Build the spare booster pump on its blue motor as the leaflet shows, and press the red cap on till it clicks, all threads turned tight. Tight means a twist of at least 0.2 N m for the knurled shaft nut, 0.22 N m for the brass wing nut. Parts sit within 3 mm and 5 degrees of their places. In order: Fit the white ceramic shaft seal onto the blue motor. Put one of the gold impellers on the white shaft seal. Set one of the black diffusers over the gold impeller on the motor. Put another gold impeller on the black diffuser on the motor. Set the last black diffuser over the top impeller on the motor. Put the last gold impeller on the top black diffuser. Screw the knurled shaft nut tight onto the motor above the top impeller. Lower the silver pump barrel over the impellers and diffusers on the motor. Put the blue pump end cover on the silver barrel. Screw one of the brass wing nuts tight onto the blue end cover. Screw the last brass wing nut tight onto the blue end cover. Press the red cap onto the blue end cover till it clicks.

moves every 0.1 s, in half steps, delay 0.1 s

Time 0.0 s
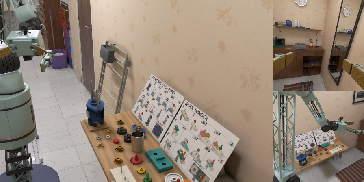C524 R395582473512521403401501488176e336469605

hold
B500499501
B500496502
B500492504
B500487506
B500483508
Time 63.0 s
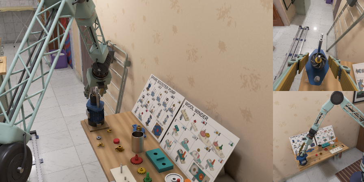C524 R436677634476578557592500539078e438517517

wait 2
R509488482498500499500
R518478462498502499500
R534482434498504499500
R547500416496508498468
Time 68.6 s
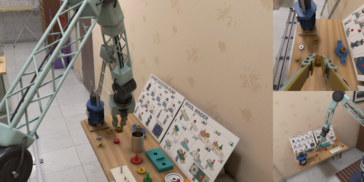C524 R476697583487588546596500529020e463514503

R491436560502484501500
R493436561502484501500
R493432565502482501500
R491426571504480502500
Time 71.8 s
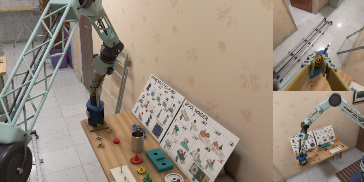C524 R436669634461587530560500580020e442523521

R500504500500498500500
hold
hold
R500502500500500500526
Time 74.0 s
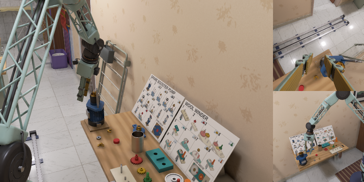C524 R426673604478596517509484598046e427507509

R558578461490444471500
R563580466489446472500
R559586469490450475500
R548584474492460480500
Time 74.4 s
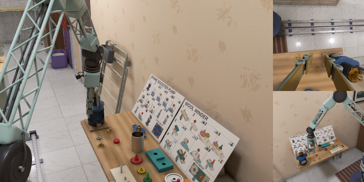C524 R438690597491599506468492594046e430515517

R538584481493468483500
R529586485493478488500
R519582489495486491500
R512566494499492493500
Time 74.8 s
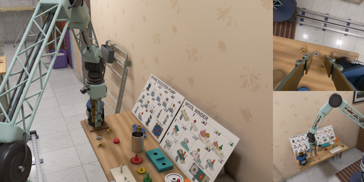C524 R445707593498600500451499587046e432526526

R504546497500496496500
R500522500
hold
hold
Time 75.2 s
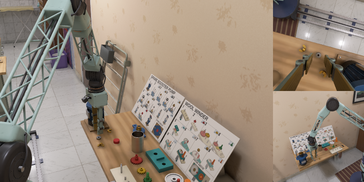C524 R445714593499600500449500586046e432531529

hold
R502520501
R502536501
R502550501
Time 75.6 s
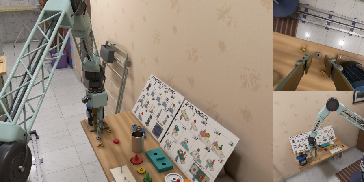C524 R445716593500600500449500586046e432533531

R501548498
R501536498
R500520500
R498506499
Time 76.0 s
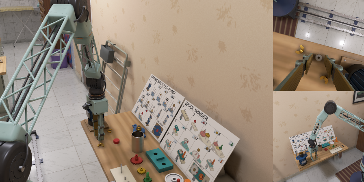C524 R445725593500600500449500586046e433539535

R500502500
R500500500
hold
R500500500500500500470
hold
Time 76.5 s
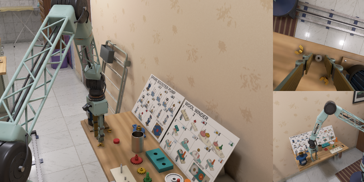C524 R445725593500600500449500586046e433539535

hold
hold
hold
hold
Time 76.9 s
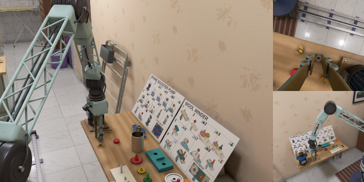C524 R445725593500600500449500586025e433539535

hold
hold
R497478501500498500500
R496452503500496500500
R490420506500488500500
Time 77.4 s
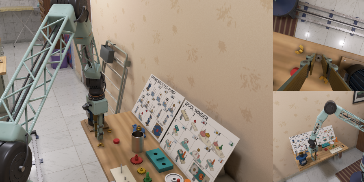C524 R445720593500600501448499585025e433535533

R485404513498482499500
R478394518498474499500
R474396523498468499500
R470398526497462501500
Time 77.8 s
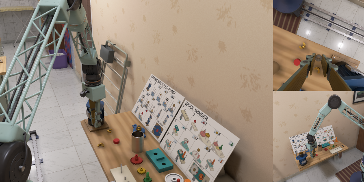C524 R441699597501600501433500574025e427522524

R467398528497458501500
R465398532497456501500
R464400534497454501500
R467400537497450501500
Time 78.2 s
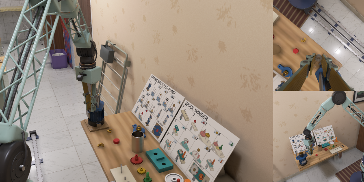C524 R432674604501600500411500545025e421513516

R470404543499448502500
R479410552499442502500
R489420559499438502500
R502440570500436500500
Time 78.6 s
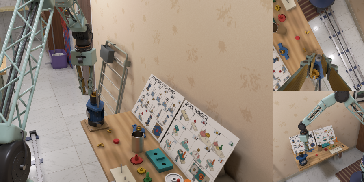C524 R429657613500600500400500509025e418510514

R515462576500436500500
R526484576502438501500
R529504569502444501500
R526526557504456502500
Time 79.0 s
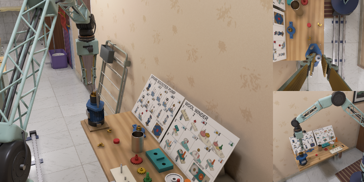C524 R433652628500600498407499464025e420520523

R520544545504468500500
R514550527503480499500
R506542512504490497500
R503526504
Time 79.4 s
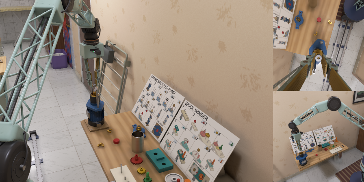C524 R436661635500600499414499449025e422528529

hold
hold
hold
hold
R500506500
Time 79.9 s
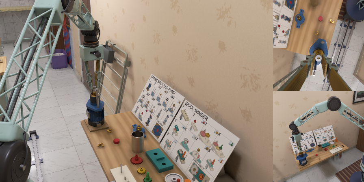C524 R436662635501600500414501449025e422527529

R500510500
R500512500
R501510498
R501510498
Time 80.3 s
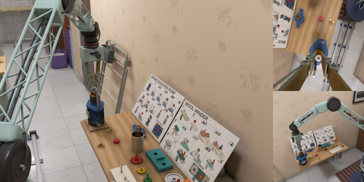C524 R436664635501600500414500449025e422528529

R500510500
R500510500
R500510500
R500508500
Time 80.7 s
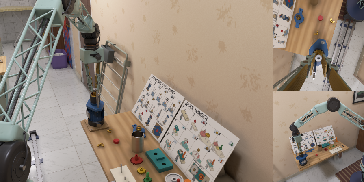C524 R436666635501600500414500449025e422529530

R500508500
hold
hold
R500500500
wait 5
R500500500500534500500
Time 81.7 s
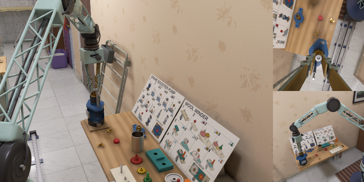C524 R436666635501600500414500449025e422529530

R500500500500568500500
R500500500500582500500
R500500500500582500500
R500500500500582500500
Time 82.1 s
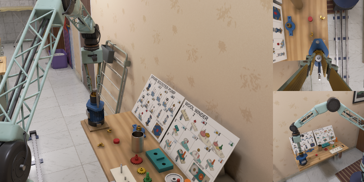C524 R436666635500600500400500502025e422529530

R500500500502582501500
R498500499502582501500
R498500499500582500500
R498500499497582501500
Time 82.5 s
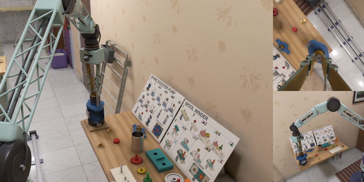C524 R436667635500600501416500554025e422529530

R498500499499580502500
R498500499500582500500
R497500501500582500500
R497500501500582500500
